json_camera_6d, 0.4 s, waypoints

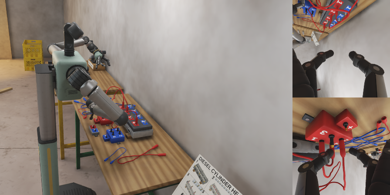R -391 125 2027, 6 34 94, -97 -20 14, 34, tips 0 -27 145, 23 98 133, 0 25 146, -23 100 132. L -350 -287 2175, 64 74 -22, 58 -26 77, 34, tips 0 27 145, 23 -103 129, 0 -25 147, -23 -103 129. Base. Camera 1026, 9 -92 -38
{"right": {"position": [-0.391, 0.125, 2.027], "rotation": [-0.236, 0.918, -0.319, -0.970, -0.202, 0.138], "gripper": 0.034, "thumb": [0.000, -0.027, 0.145], "index": [0.023, 0.098, 0.133], "middle": [0.000, 0.025, 0.146], "ring": [-0.023, 0.100, 0.132]}, "left": {"position": [-0.350, -0.287, 2.175], "rotation": [-0.514, 0.619, 0.594, 0.576, -0.264, 0.774], "gripper": 0.034, "thumb": [0.000, 0.027, 0.145], "index": [0.023, -0.103, 0.129], "middle": [0.000, -0.025, 0.147], "ring": [-0.023, -0.103, 0.129]}, "base": [0.000, 0.000, 0.000]}

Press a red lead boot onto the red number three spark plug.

{"right": {"position": [-0.402, 0.140, 1.962], "rotation": [-0.241, 0.864, -0.442, -0.970, -0.197, 0.144], "gripper": 0.034, "thumb": [0.000, -0.027, 0.145], "index": [0.023, 0.103, 0.129], "middle": [0.000, 0.025, 0.146], "ring": [-0.023, 0.104, 0.128]}, "left": {"position": [-0.350, -0.287, 2.174], "rotation": [-0.515, 0.618, 0.595, 0.576, -0.265, 0.773], "gripper": 0.034, "thumb": [0.000, 0.027, 0.145], "index": [0.023, -0.103, 0.129], "middle": [0.000, -0.025, 0.147], "ring": [-0.023, -0.103, 0.129]}, "base": [0.000, 0.000, 0.000]}
